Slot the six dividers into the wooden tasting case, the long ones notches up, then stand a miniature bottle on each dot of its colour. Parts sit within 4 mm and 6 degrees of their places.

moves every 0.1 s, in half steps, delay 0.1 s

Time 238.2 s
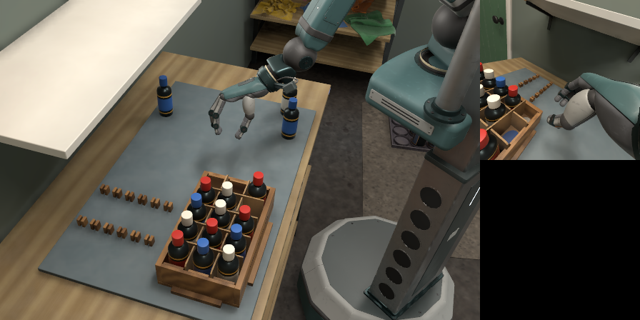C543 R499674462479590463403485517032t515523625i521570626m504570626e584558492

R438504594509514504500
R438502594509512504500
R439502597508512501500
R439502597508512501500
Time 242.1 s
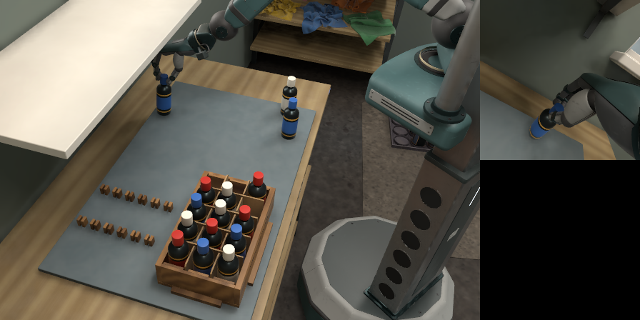C543 R454684530470595489410476536016t515530625i521560626m504562626e561583518

R548456414500486500500
R551456408500486500500
R554456405500484500500
R555456403501484498500
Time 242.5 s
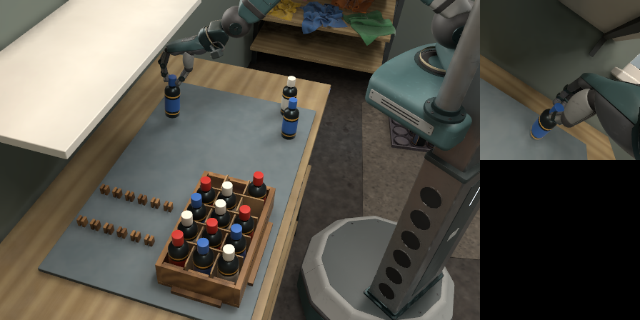C543 R463675514471595487407475528016t514530625i521560626m504562626e568572511

R553456402501482498500
R553456402500482500500
R553456402498482499500
R553456402498482499500
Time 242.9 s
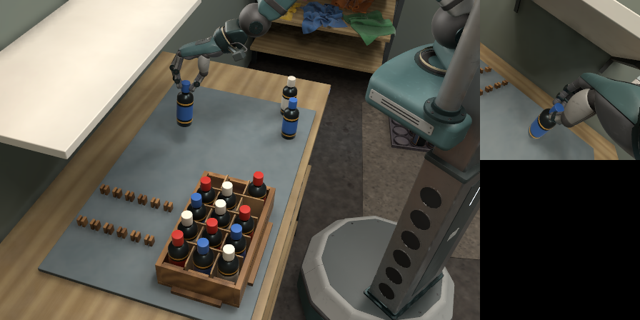C543 R474667494473595484404475516016t515530625i521560626m504562626e578562504

R553458402498482499500
R553458402500480500500
R553456402501480498500
R553456402501480498500t502510498i499495499
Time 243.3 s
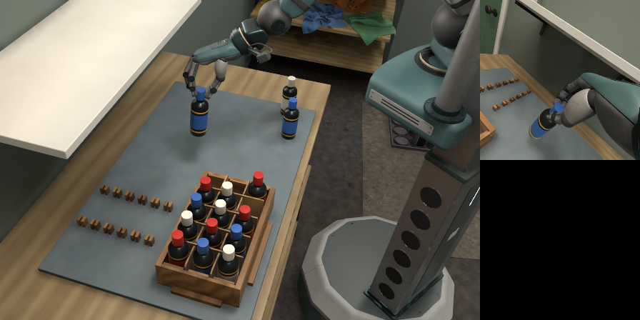C543 R485658475475595480403475504016t515530625i521560626m504562626e588554498

R553460401498480499500
R556466399498480499500
R557472398500478500500
R557476398500478500500
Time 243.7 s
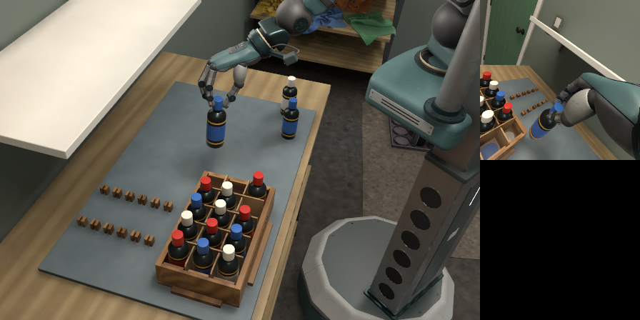C543 R496650455479595477404476490016t515530625i521560626m504562626e597550494

R557484398500478500500
R557496398498478499500
R553520402498478499500
R548544416500482500500
